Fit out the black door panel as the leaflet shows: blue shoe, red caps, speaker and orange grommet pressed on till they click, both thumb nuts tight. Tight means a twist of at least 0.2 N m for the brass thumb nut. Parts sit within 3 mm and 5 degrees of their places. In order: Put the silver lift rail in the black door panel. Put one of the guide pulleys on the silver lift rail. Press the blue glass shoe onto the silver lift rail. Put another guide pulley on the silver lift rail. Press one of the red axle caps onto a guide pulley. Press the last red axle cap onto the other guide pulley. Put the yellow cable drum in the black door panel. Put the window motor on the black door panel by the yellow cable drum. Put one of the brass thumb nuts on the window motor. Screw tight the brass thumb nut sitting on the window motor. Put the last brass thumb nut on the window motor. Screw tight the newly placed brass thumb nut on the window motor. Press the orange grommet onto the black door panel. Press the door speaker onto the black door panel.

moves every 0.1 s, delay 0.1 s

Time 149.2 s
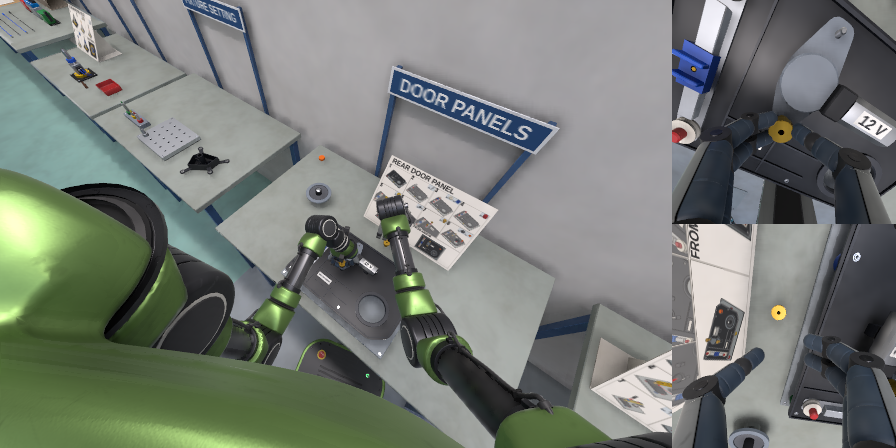C558 R542699366500600500463500407043t500470645i512529646m488529646e546646264 L501706334499600501593501464015t500516644i512485645m488483645e448656262

L498498499499531499500
hold
L499498499500507500500
hold
hold
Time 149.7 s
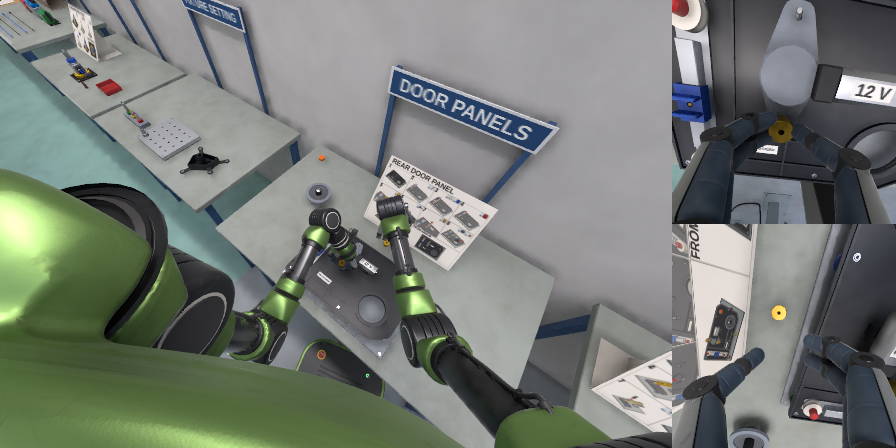C558 R542699366500600500463500407043t500470645i512529646m488529646e546646264 L501706334500600500581500441015t500516644i512485645m488483645e450656266

hold
hold
L498498499500510500500
L498498499500518500500
L498498499500518500500
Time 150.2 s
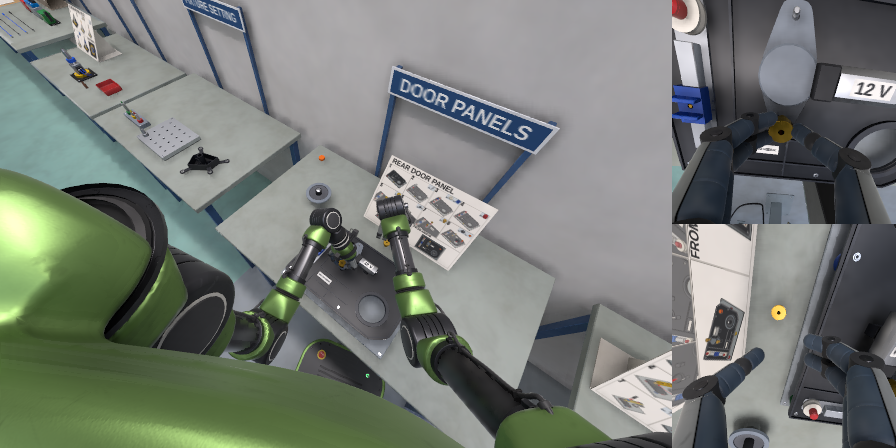C558 R542699366500600500463500407043t500470645i512529646m488529646e546646264 L501706334500600500576500435015t500516644i512485645m488483645e451656267

L499498499500512500500
hold
hold
hold
hold
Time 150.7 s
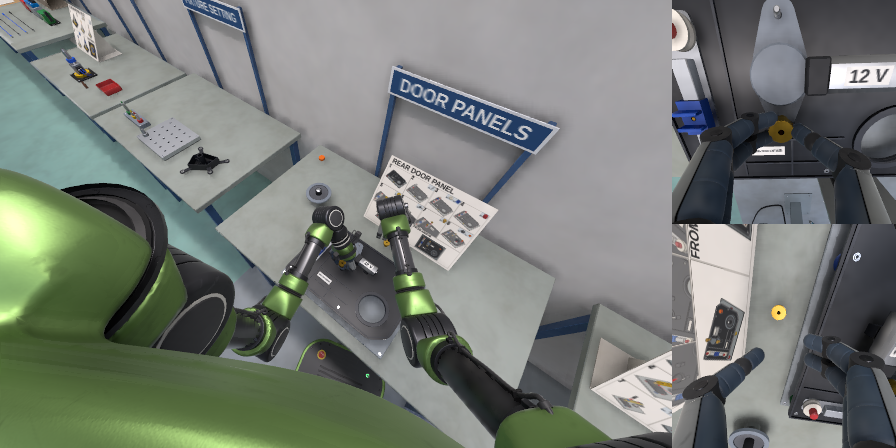C558 R542699366500600500463500407043t500470645i512529646m488529646e546646264 L501706334500600500569500428015t500516644i512485645m488483645e452656269

Lt500471484i500523489m500525489
L498498500500499500500t500485494i500512496m500512496
L498498500500497500500t500501500i500500501m500500501
L499498500500493500500t500501500i500498500m500498500
L499499499500490499500t500502500i500497500m500497500
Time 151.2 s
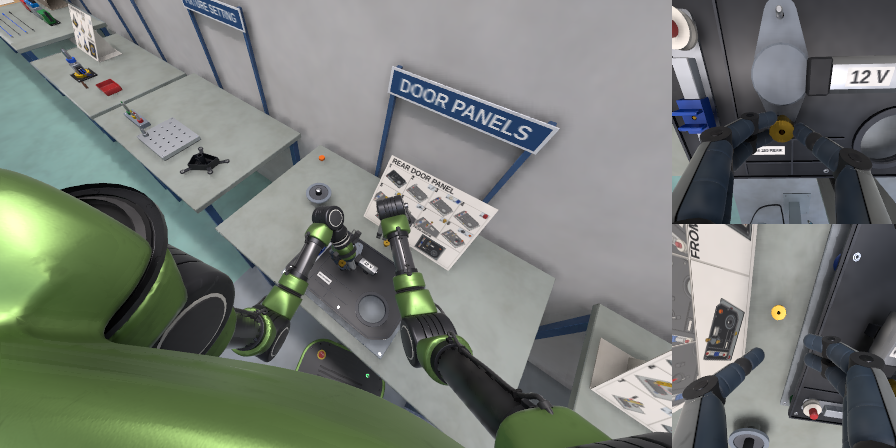C558 R542699366500600500463500407043t500470645i512529646m488529646e546646264 L501706334500600500572500431020t500519644i512483646m488481646e451656269

L499499499500483499500t500502499i500496499m500496499
L500499499500475500500
L500499499500461500500m500499500
L501499500500448500500
L500500499500439500500
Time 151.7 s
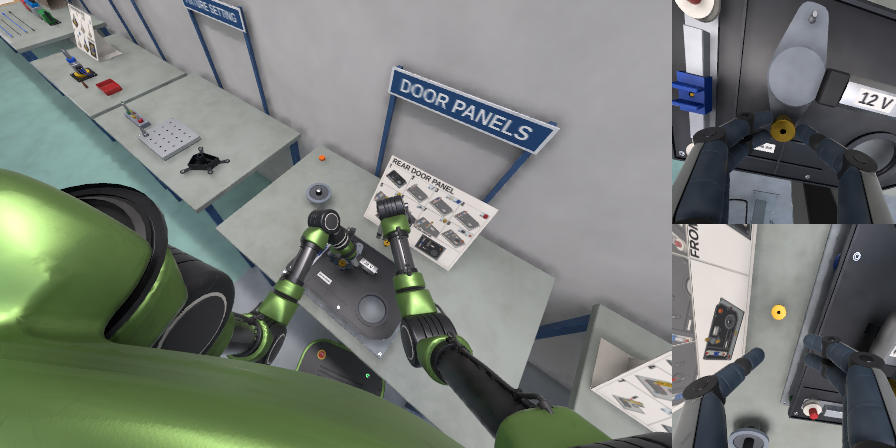C558 R542699366500600500463500407043t500470645i512529646m488529646e546646264 L501706334499600499596500472025t500521644i512480645m488478646e449656263

L500499499501436500500
L500499499501435500500
L501499500502437499500
L501499500502449499500
L501499500502464499500
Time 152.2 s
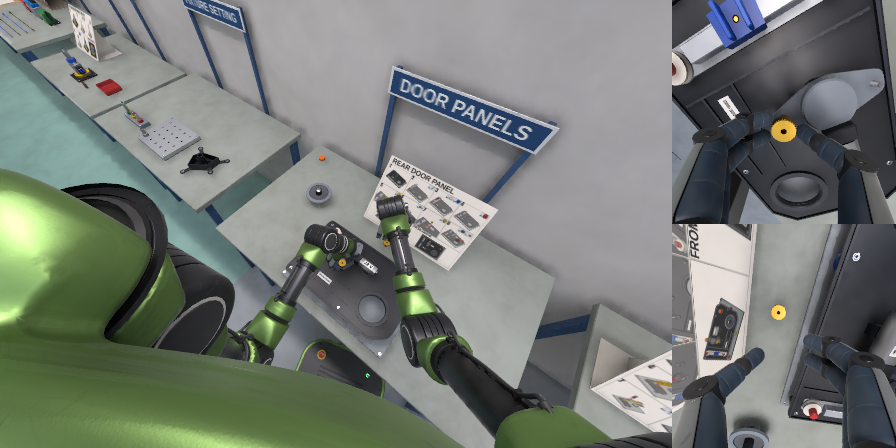C558 R542699367500600500463500407043t500470645i512529646m488529646e546646264 L501706335500600499585501552025t500521643i512480645m488478646e443656252

L501499499501481499500t500501501i500498501m500499500
Lt500502501
Lt500503502i500497501m500498501
L500499499500499500500
Lt500504501
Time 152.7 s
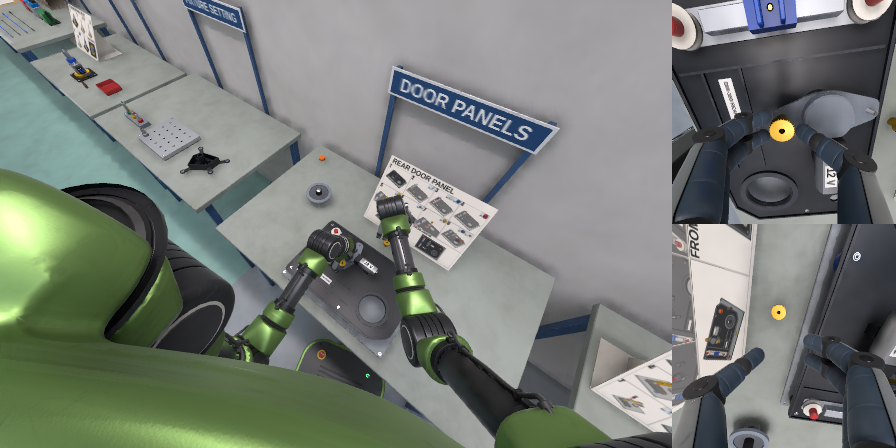C558 R542699367500600500463500407043t500470645i512529646m488529646e546646264 L501705335501600500579500562028t500522645i512477646m488477646e441655251

Lt500504501
L501500499t500504501
Lt500504501
Lt500498501i500504500m500505500
Lt500497501
Lt500497501i500504500m500505500
L500500499t500496500i500504500m500505500
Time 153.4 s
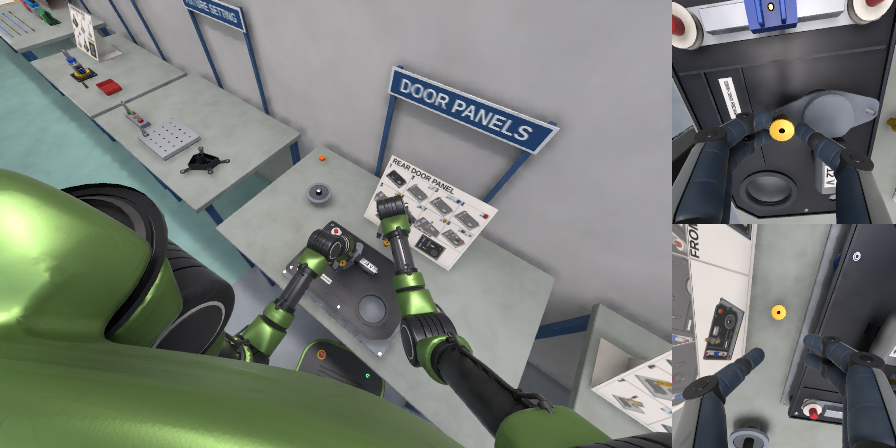C558 R542699367500600500463500407043t500470645i512529646m488529646e546646264 L501706335500600500578500562021t500519646i512480646m488481647e441655251

Lt500495500i500504500m500501500
Lt500499499i500501500m500502499
Lt500486494i500510496m500512495
Lt500473485i500520491m500522490
Lt500465479i500527487m500529486
Lt500467480m500527487
L499498499501503500500
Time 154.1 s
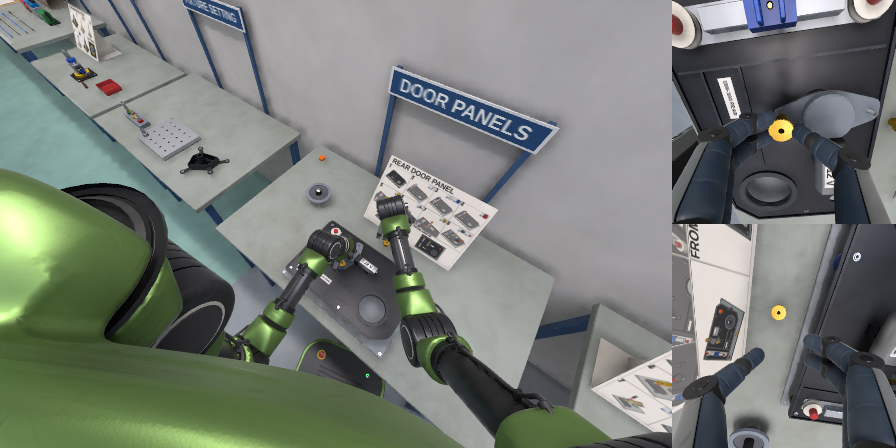C558 R542699367500600500463500407043t500470645i512529646m488529646e546646264 L501706335500600500578500562015t500516644i512483646m488484645e441655251

L499498499501508500500m500526488
L499498499500515500500
L499498499500524500500
L499498499500530500500
L499498499501535500500
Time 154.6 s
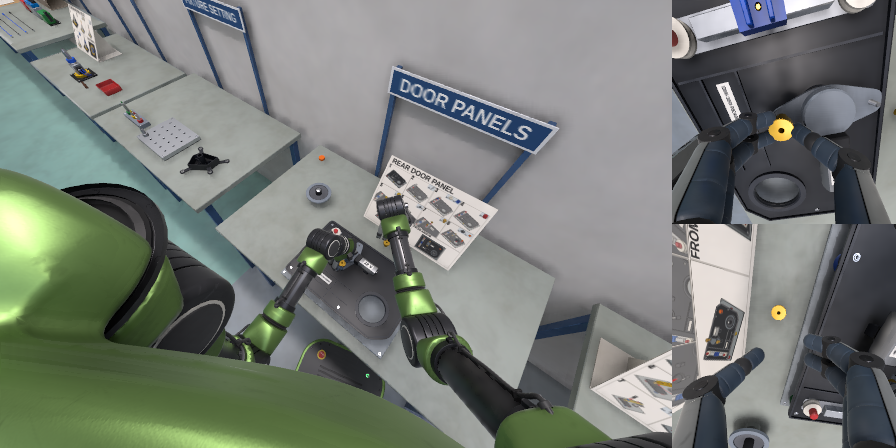C558 R542699367500600500463500407043t500470645i512529646m488529646e546646264 L501706334500600499590500544015t500516644i512483646m488485645e442656252

L499498500501537500500
L499499500500537499500
L499499500500533499500
L499499500500528499500
L499498500500521500500
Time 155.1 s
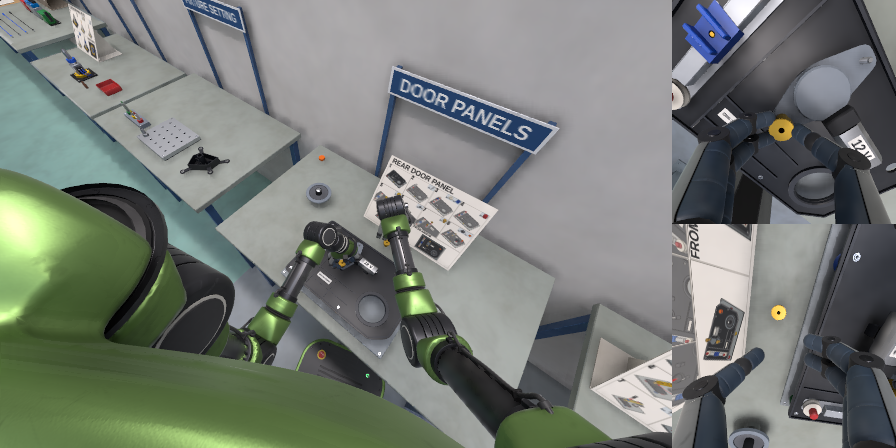C558 R542699367500600500463500407043t500470645i512529646m488529646e546646264 L501706334500600500600500503015t500516644i512482646m488485645e446656257

Lt500468481i500529486m500522489
hold
hold
Lm500520490
hold
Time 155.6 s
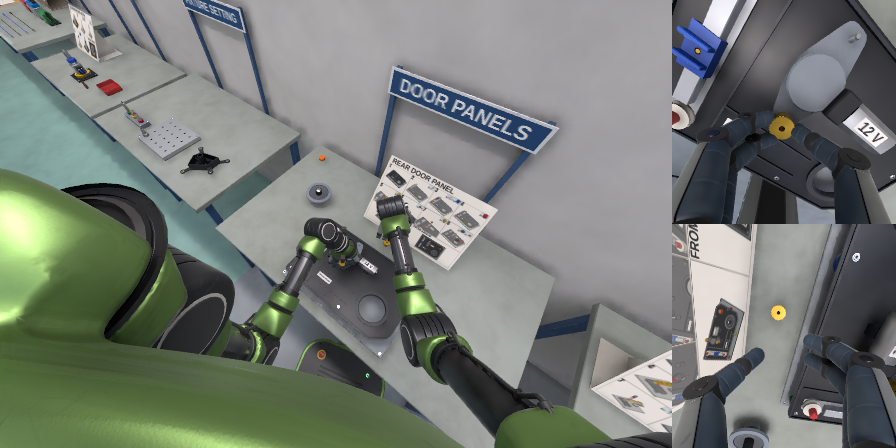C558 R542699367500600500463500407043t500470645i512529646m488529646e546646265 L501706334500600499599500489014t500516644i512481646m488487645e447656259

hold
hold
hold
hold
hold
hold
hold
hold
hold
hold
hold
hold
Lt500469482i500530485m500520491
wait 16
R504508499500506500500t500501500i500499500m500499500
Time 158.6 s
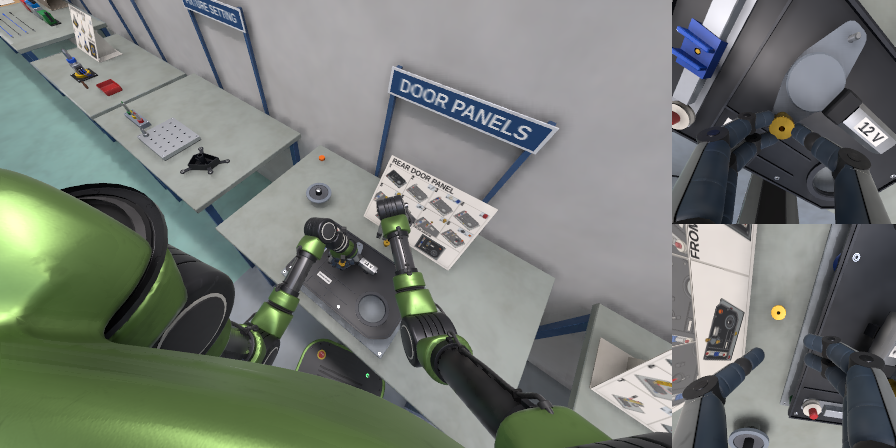C558 R542699367500600500463500407043t500470645i512529646m488529646e546646265 L501706334500600499599500489014t500516644i512481646m488487645e447656259

R508517499500513500500t500503500i500497500m500498500 Li500531484m500519491
R514530499500523500500t500515496i500488497m500489497
R517537499500528500500t500503500i500497500m500497500
R516535499500527500500t500515495i500488497m500488497
R512527499500521499500t500494503i500504502m500503502
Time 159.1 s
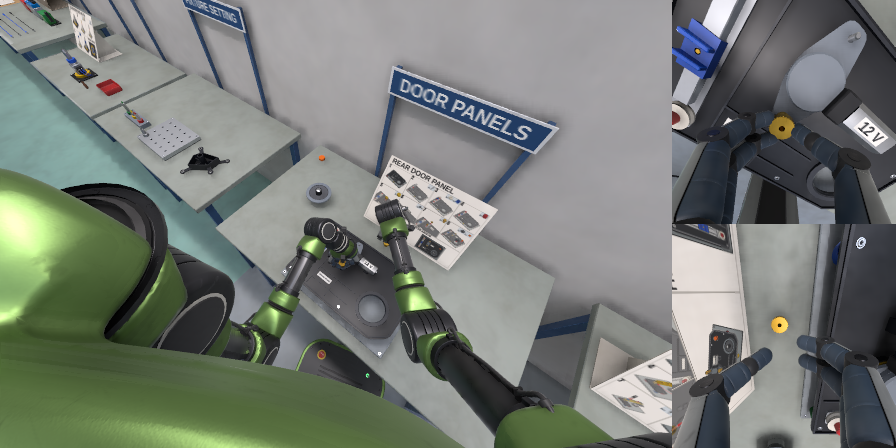C558 R547710367499600500439499421026t500479643i512522645m488522645e546645268 L501706334500600499599500489014t500516644i512481646m488487645e447656259

R508516499500514499500t500494502
R504509499
hold
R501502499500502500500i500501500
hold
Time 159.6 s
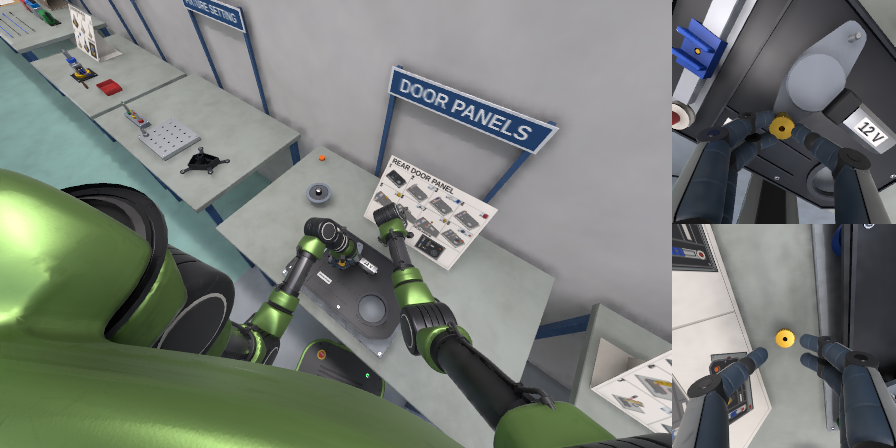C558 R549715367500600500430500429035t500473645i512526647m488525647e546643270 L501706334500600499599500489014t500516644i512481646m488487645e447656259

R500500499
hold
hold
hold
hold
R499500500
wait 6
R500509499 Lt500469483i500532483
R500519499501499500500
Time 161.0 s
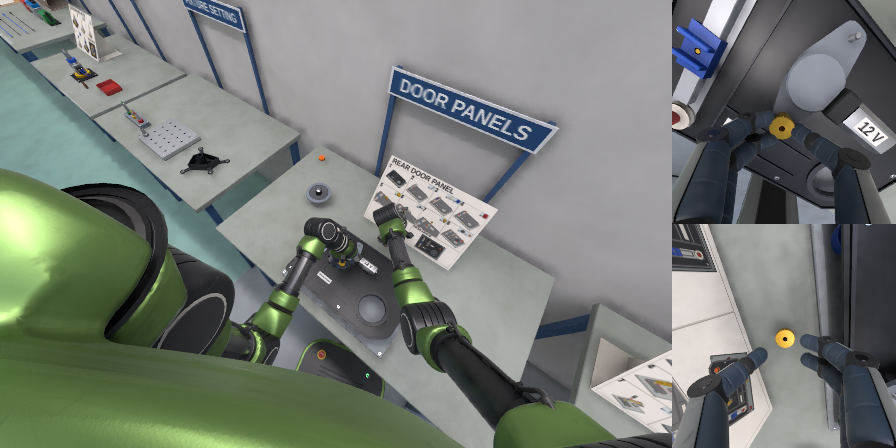C558 R549715367500600500429500430035t500473645i512526647m488525647e546643270 L501706334500600499599500489014t500516644i512481646m488487645e447656259

R500527498
R500528498
R500520499
hold
hold
